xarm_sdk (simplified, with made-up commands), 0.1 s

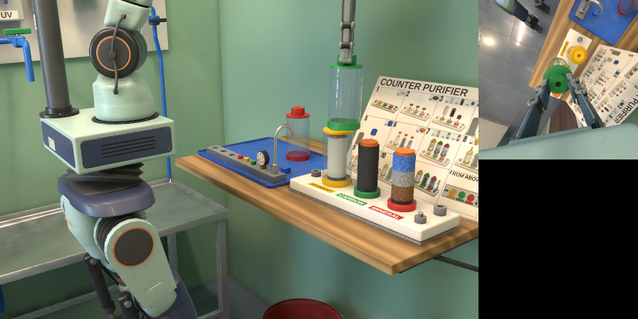R 436 -279 367, -2 1 -100, 75 66 -1, 37. Base. Camera -385 -1095 479, 52 80 -29, 83 -56 -3
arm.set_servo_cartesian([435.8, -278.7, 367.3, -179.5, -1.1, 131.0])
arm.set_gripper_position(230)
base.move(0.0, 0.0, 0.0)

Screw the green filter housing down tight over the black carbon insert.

arm.set_servo_cartesian([467.5, -298.1, 359.3, -179.5, -0.6, 140.5])
arm.set_gripper_position(0)
